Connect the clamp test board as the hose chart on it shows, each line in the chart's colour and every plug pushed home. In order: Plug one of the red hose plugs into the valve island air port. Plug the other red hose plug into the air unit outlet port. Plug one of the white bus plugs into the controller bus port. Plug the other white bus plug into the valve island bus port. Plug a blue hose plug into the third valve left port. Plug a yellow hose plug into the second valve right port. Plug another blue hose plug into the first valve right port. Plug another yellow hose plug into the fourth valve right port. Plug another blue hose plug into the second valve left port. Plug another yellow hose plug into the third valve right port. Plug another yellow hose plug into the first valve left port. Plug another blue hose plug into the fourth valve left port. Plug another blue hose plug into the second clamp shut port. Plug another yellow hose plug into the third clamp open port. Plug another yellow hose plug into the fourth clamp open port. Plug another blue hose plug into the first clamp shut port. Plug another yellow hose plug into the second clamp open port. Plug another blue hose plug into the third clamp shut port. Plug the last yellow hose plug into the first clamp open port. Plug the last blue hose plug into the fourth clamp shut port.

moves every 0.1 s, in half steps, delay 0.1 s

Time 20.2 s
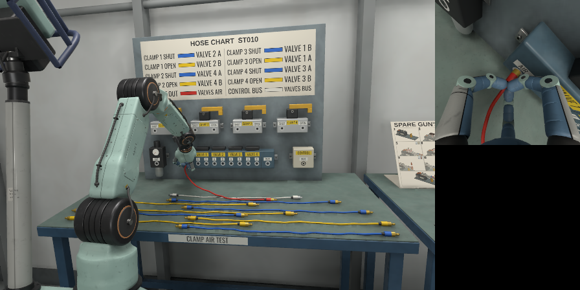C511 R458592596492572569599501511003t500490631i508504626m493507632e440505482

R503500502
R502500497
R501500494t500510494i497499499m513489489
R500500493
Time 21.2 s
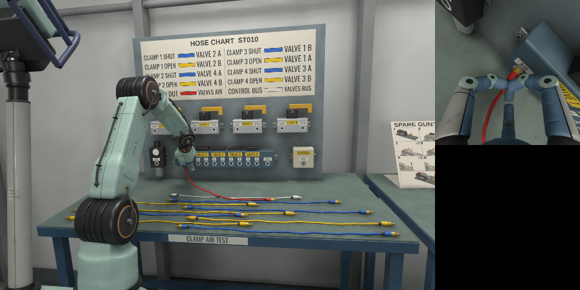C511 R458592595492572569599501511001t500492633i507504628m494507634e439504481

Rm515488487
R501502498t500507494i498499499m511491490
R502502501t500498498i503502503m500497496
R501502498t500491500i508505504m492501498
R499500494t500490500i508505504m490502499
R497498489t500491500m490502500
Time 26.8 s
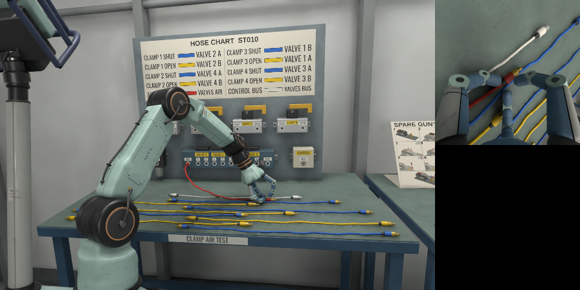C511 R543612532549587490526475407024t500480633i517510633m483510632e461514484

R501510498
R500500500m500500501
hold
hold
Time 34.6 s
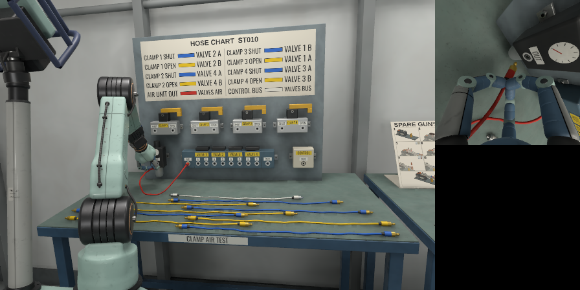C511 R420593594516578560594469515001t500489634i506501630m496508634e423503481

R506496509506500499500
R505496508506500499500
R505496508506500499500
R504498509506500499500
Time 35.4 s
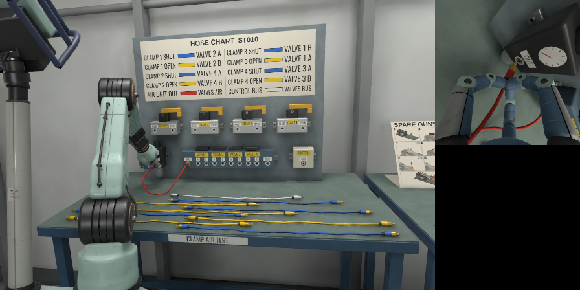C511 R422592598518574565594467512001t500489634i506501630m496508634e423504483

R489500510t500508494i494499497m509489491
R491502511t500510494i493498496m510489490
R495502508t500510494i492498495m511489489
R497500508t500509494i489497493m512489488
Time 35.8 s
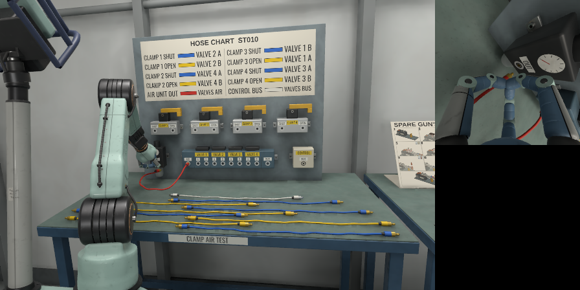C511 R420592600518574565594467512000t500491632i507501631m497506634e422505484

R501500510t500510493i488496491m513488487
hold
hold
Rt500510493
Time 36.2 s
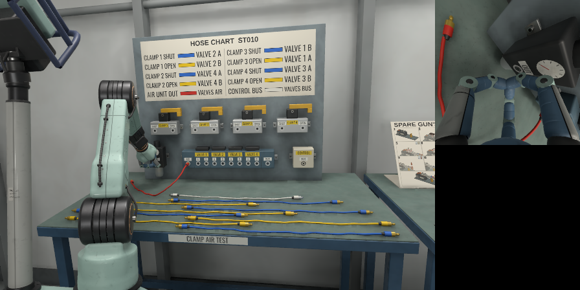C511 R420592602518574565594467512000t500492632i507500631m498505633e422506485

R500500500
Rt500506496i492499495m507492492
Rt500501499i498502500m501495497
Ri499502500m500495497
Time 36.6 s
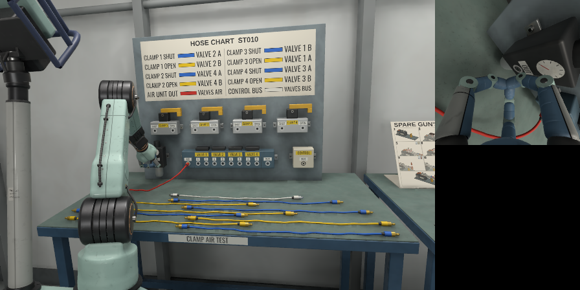C511 R420592602518574565594467512000t500492632i507500631m498505633e422506485

Rt500501499m500495497
hold
hold
hold
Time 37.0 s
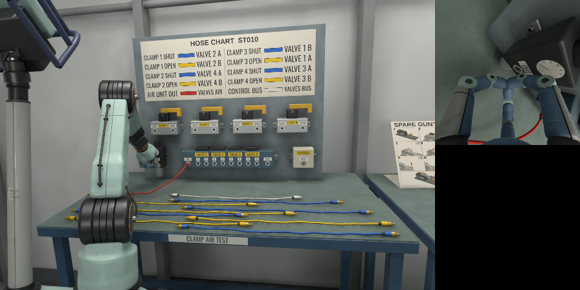C511 R420592602518574565594467512000t500491633i508502631m495504633e422506485

hold
R498498492
R497494482t500500499i500501500m500498499
R496486469t500493500i507505501m491503500
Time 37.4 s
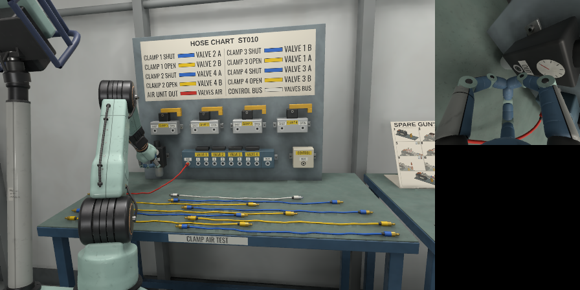C511 R420592601518574565594467512000t500491633i508502631m495504633e422505485

R494478461t500489501i511507501m486506500
R494474461497498498500t500490500i510507501m487507500
R493472465493494496500i506504501m492505500
R492468464486486492500i502502500m497502500
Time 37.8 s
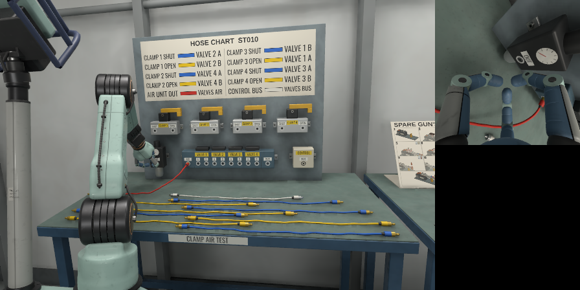C511 R418587594518574565593466513020t500481633i517508632m484508633e423501478

R489466458480478487500i500501500
R480472460480474487500
R472482466480472487500m501500500
R464494475479470489500t500501500i499500500
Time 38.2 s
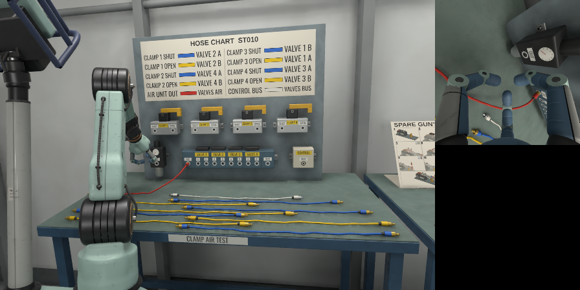C511 R415581585515581557587462531026t500479633i518510632m482510633e424497471

R458502481479470492500
R455508486480470495500
R454510488482468496500
R455512489483466497500
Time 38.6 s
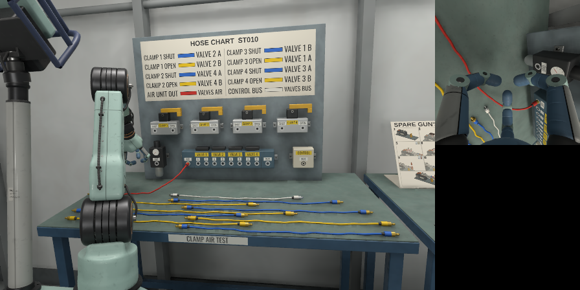C511 R406581580508588547574463556024t500480633i518510632m482510633e422497471

R455512489485466498500
R457512490486466500500
R460514489486466503500
R460512489488464504500
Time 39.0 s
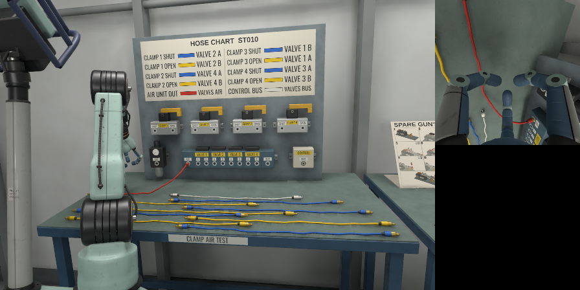C511 R396584577499593537557470577024t500480633i517510632m482510633e420499475

R460512489490464505500
R459512491491464506500
R461510490493464507500
R461510490495464508500
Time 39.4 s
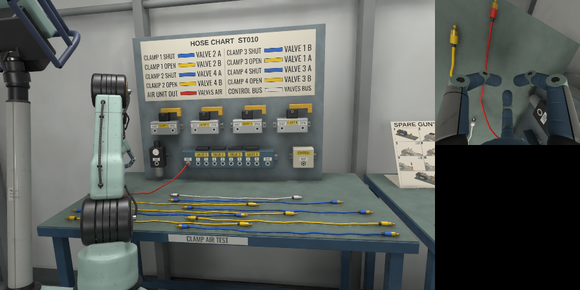C511 R387586575487595527534478591024t500480633i517510632m482510633e419501478

R461512490496464510500
R461512490498466511500
R461512490499466513500
R461512490500464514500
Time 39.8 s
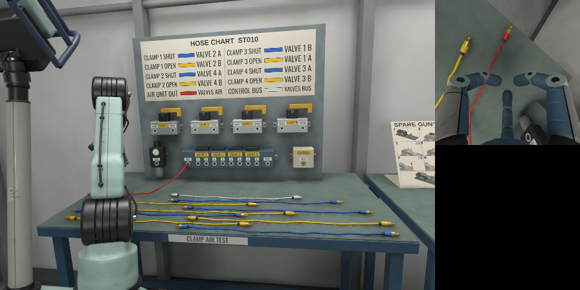C511 R378589573474595519510483598024t500480633i517510632m482510633e418503481

R465512492503464514500
R466516490505466515500
R468522492507468516500
R471538494507474516500
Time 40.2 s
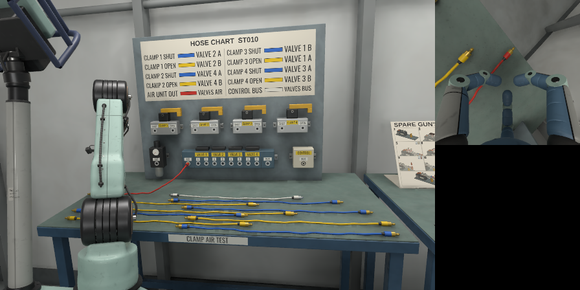C511 R369592570460591512485481597024t500480633i517510632m482510633e417506484

R474554496504480512500
R482560498503488507500
R488552500
R494536501
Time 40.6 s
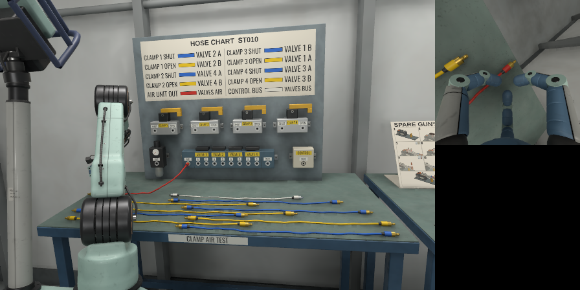C511 R363602569451587508472475593024t500480633i517510632m482510633e416510489

R497522501
R497512501
hold
hold
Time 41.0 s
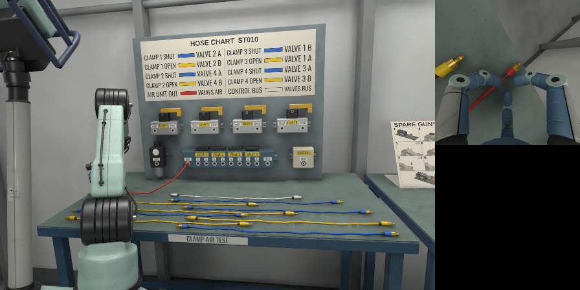C511 R362608570451586509472475593024t500480633i517510632m482510633e415512492

hold
R500502500
R497506501500498500500
R494510501
R493510503500498500500
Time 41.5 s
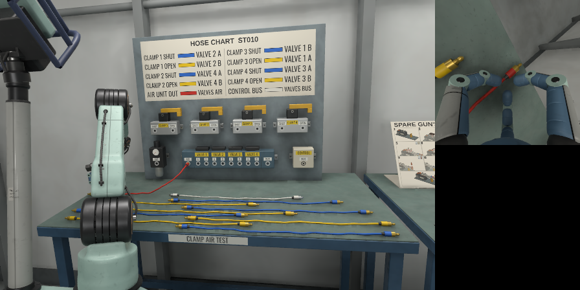C511 R361609570450586508471475592024t500480633i517510632m482510633e415512492

R494510501500498500500
R494510501500498500500
R494510501500496500500
R493508503
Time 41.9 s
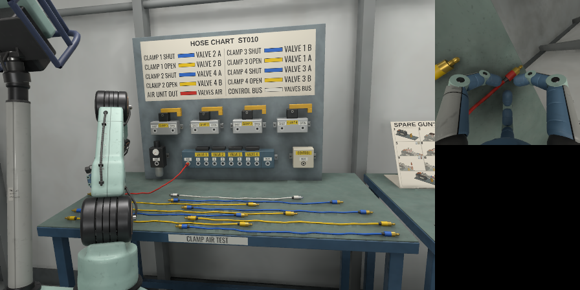C511 R360611570450586507470475592024t500480633i517510632m482510633e414514493

R492508502500498500500
R494510501
R497510501
R500508500
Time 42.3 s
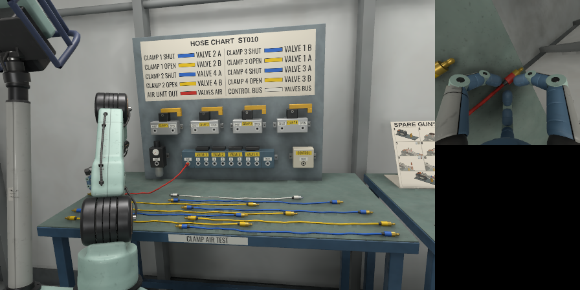C511 R359613571450586507469475592024t500480633i517510632m482510633e413515495

R500508500
R500508500
R500508500
R500500500
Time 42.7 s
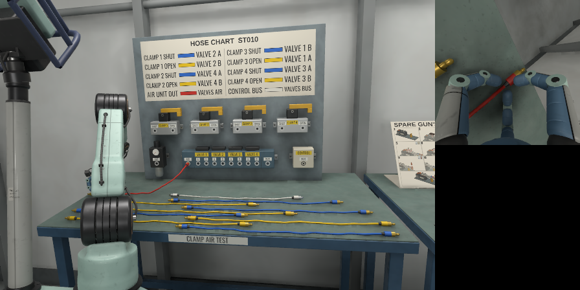C511 R359614570450586507469475592024t500481632i517510632m483510632e413516495

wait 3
Rt500499500
hold
R500502500t500504500i496498500m504498500
R500506500
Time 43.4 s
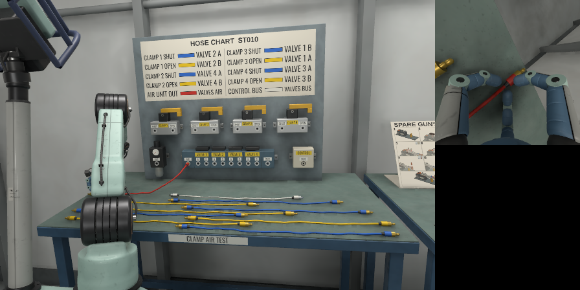C511 R359614570450586507469475592024t500480632i517510632m483510632e413516495

R500512500i500500501m504498500
R500514500t500504500i501500500m504497500
R500514500499498497500t500504500m504497500
R500516500i500500501m504497500
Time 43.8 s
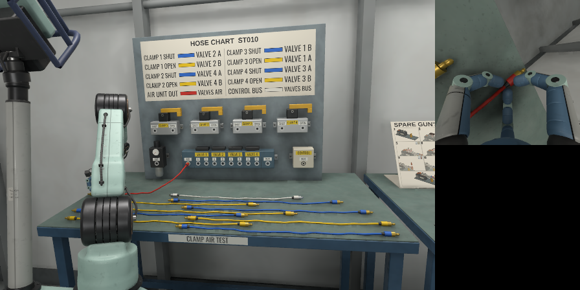C511 R359614570450586507469474592017t500485632i517510632m487508633e413516496

Rt500504500i501500501m504498500
Rt500504500i501501501m504497500
Rm499500500
R497514501t500500499i499500501m502498499
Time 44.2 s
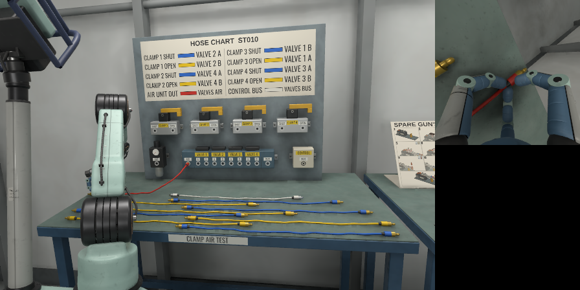C511 R359615570451587507468475591013t500490632i520511631m491506633e413516496

R497510501t500502498i495497498m505496496
R497500501i495497499
R497488501m505496497
R500472500
R504458498
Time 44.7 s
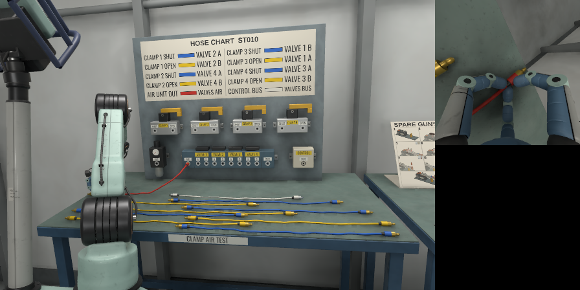C511 R359614571451587506468475591010t500490632i516509631m491506632e413516495

R508448498
R510454499
R507472500
Rm505496497
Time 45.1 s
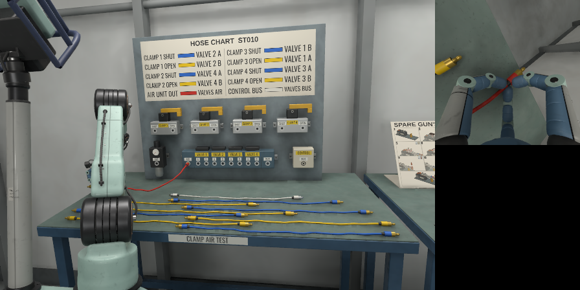C511 R360604570451587507468475591009t500490632i515509630m491506633e415512492

hold
Rt500503499
Rt500504498
R502496501500502500500
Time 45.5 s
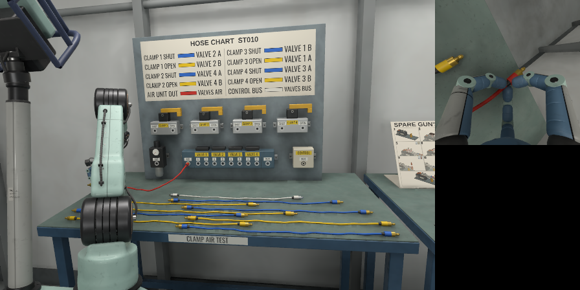C511 R361603570451587506468475591009t500489632i515509630m491506633e415512491

R505490503498510496500i499499500m506496496
R511484505495518492500
R516476508496524488500
R521470508495530485500
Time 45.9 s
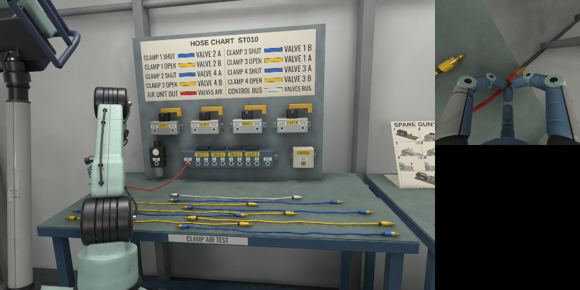C511 R362601571454588508474478594009t500490632i514508630m491506633e415510490

R522468509497532486500
R524468508497534486500i499500500
R526472507497534489500
R527472505499534490500
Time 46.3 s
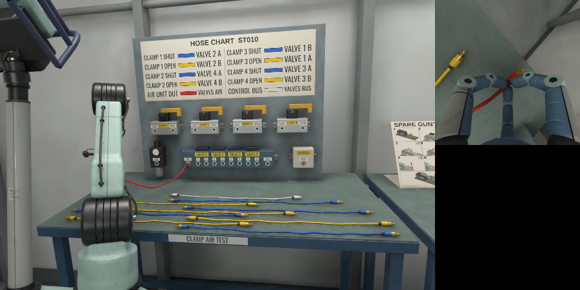C511 R368594573466593515495482598008t500490633i514508630m491506633e415507486

R532476501502534489500
R534478498502534489500
R536484494504534490500
R539486494505536492500
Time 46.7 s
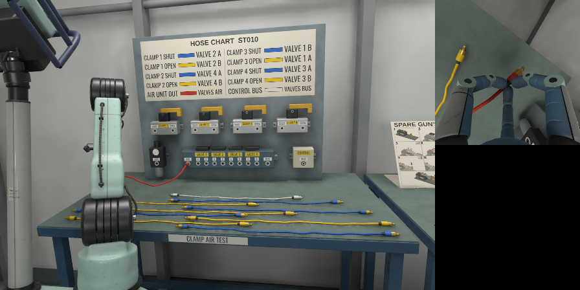C511 R375589573478595523519481596008t500490632i514508630m491506633e416504481

R541490488506534494500t500504498
R542494486508534495500
R542496486509534496500
R543496487510534499500
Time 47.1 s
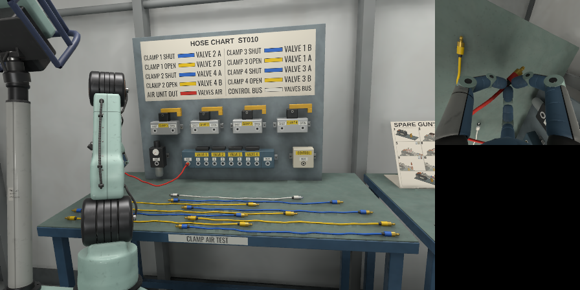C511 R384587571490594532543475587008t500490633i514508630m491506633e419499474

R545496485512534500500
R546496486512534500500
R545496488513534501500
R546498494514532504500
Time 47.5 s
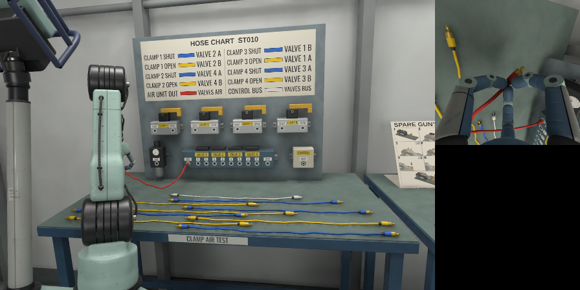C511 R394586568499591541563468571008t500490633i514508630m491506633e422495467

R548500502515532507500
R546504512516532508500
R543508522518530509500
R538510533517528511500
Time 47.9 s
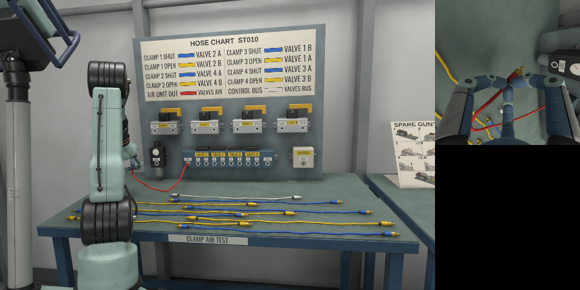C511 R405586569507586551580465549008t500490633i514508630m492506633e424494463

R533512542518528513500
R528516550516524512500
R527518562511516509500
R525518565507508504500
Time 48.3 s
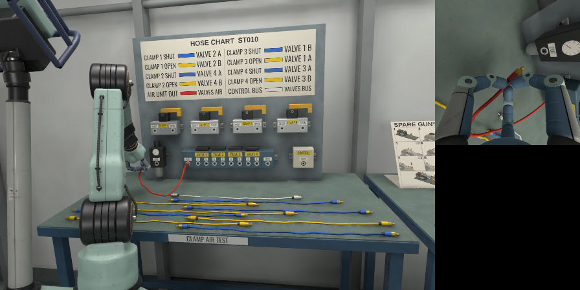C511 R412588578510579560591468527008t500490633i514508630m492506633e424495467

R520516555
R512510541
R508508533
R504506528
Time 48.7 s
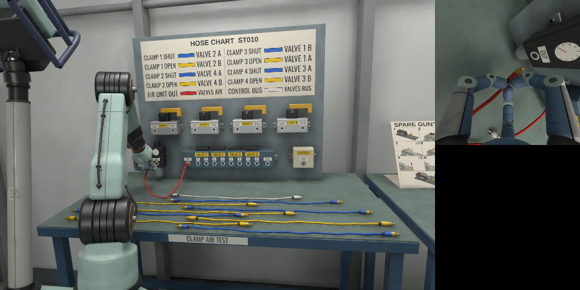C511 R417592590511578562592469523008t500490633i514508630m492506633e424500477

R503506521
R503504514
hold
R501500503
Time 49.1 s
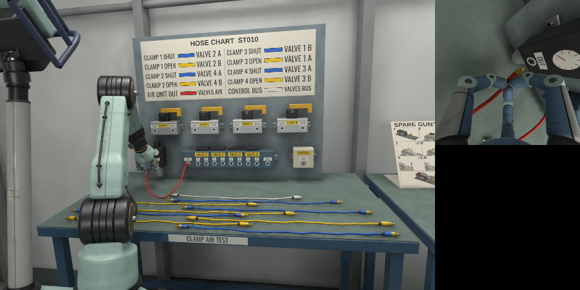C511 R418593594511578562592468523008t500490633i514508630m492506633e423503481

hold
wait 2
R501498503502502501500
R502498508502504501500
R503500511
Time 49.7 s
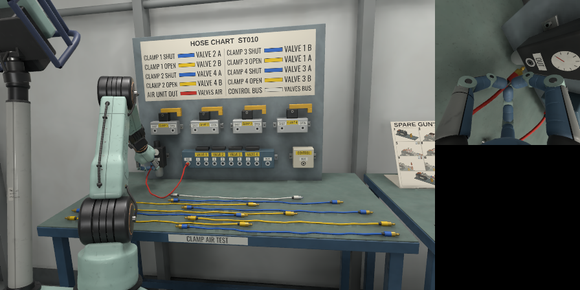C511 R418593595511577562592469522008t500490633i514508630m492506633e423503481

R503502511500504500500
R503500511
R503500511503502499500
R503500511m506495496
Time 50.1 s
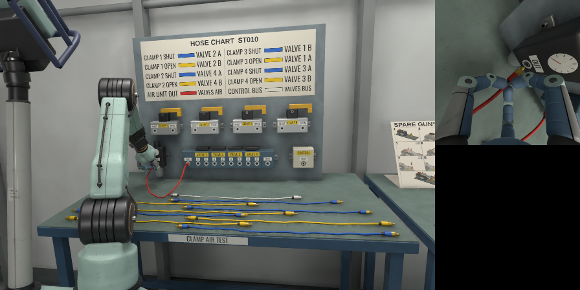C511 R419593597513577562593469520008t500490633i514508630m492506633e423504483

R501498510
R501498510
R503496511i499499500
R503494511
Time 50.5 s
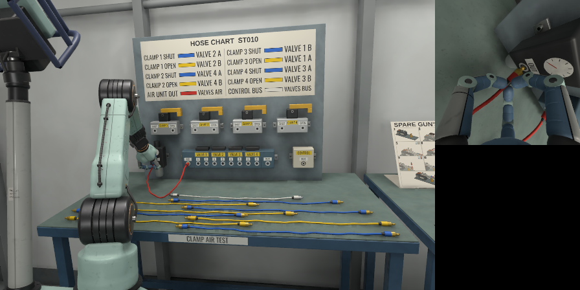C511 R419593600513577563593468519008t500490633i514508630m492506633e423505484

R503496514506500499500
R502500515508500498500
R500502514
R501502517
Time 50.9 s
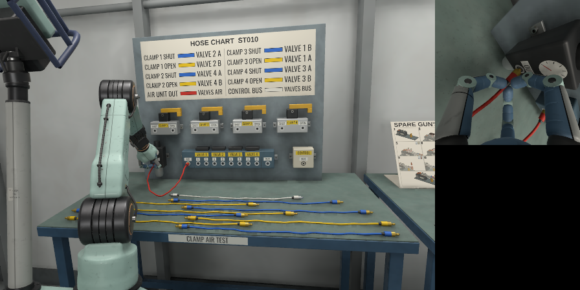C511 R420592601514575565593467518007t500490633i513507630m491506633e423506485

R506504518t500505498
R507504516
R504502517
R501500517
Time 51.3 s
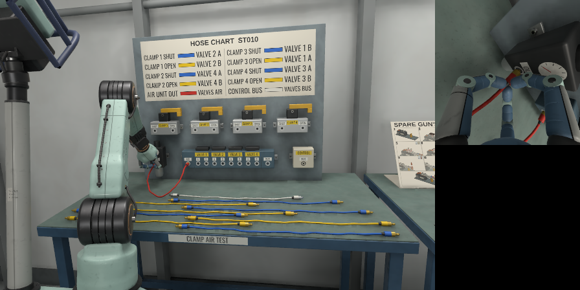C511 R420592602514574565593467518008t500489632i513507630m491505633e423506485

R500498519
R503500518
R506504518
R505504515
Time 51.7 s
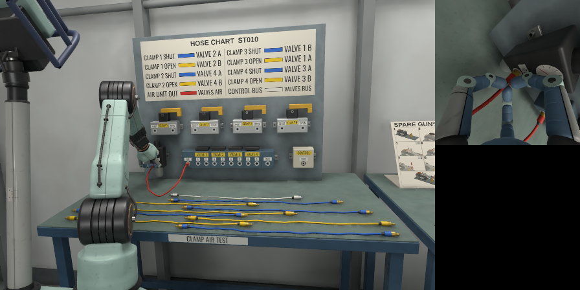C511 R420592603514574565593467518008t500489632i513507630m490505633e423506486

R504504519
R506504525
R506504528
R501504506500500500500
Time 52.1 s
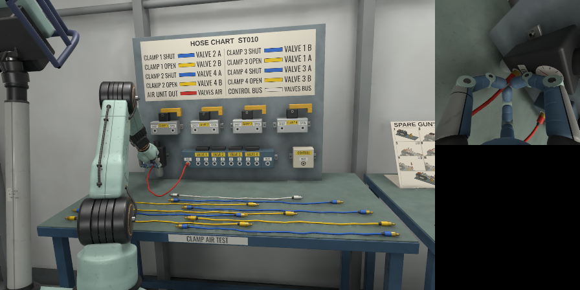C511 R420592603514575565592467518008t500489632i513507630m490505632e423507487

hold
hold
hold
hold
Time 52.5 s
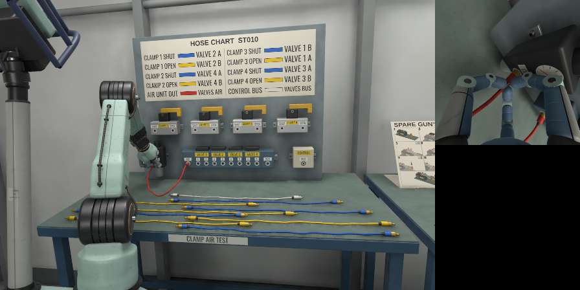C511 R420592603514574565592467518008t500490632i513507630m490505633e423506486

hold
R503504502502502501500
R502504497
R500502493500500500500
R500502493
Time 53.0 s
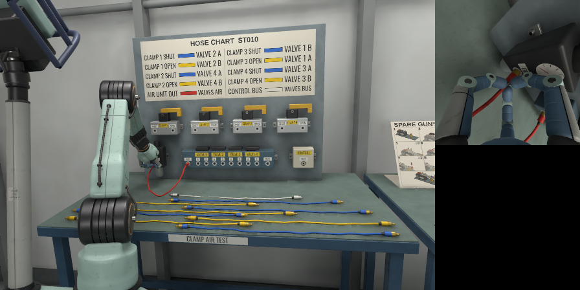C511 R420592603514574566593467517007t500490633i513507630m491506633e423506485

hold
R500500496m507495496
hold
Ri499500500
Rt500505497m507495495
hold
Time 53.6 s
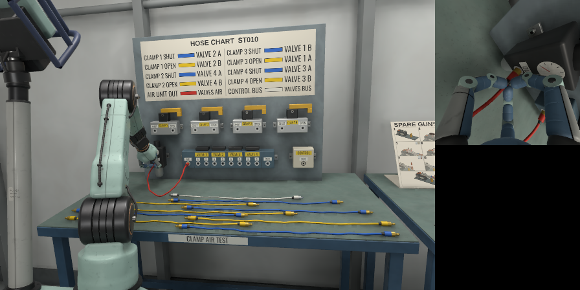C511 R420592602514574566593467518006t500491634i512507630m492506634e423505485

hold
R501502498t500501497i501500500m504497496
R502502501t500495499i502501502m497500498
R501502498t500491500i503502503m493503499
R500500493t500492500i503502502m493503499
R497500489t500494500m494503500
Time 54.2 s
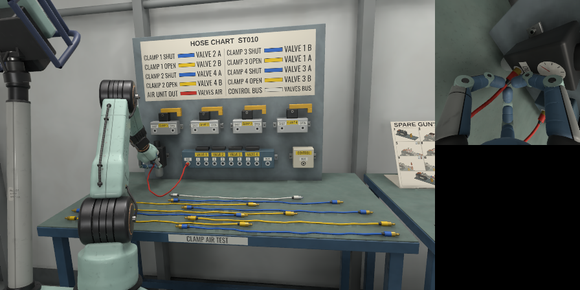C511 R420592602514574566593467518014t500485633i514508632m488507632e423506485

R497498489t500496499i503502500m496502500
R499492487t500498500i502501500
R498484485
R495470474
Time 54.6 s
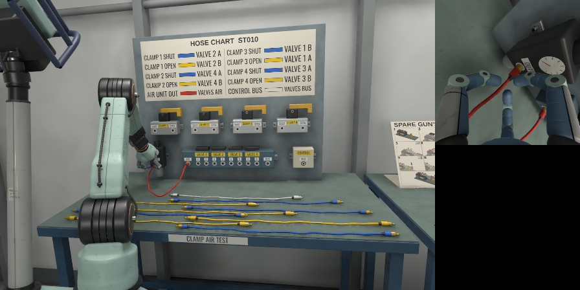C511 R419591599514574566593467518023t500480632i517510632m483510633e423504483

R494458464
R495456459
R498462458497502501500
R509462447497510501500
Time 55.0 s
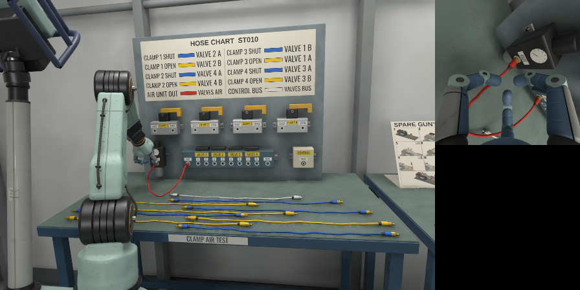C511 R418582591514574566593467517023t500480633i517510632m483510633e424499474

R527460437499518502500
R557472443498524503500
R581490456495530504500
R593504468495530504500
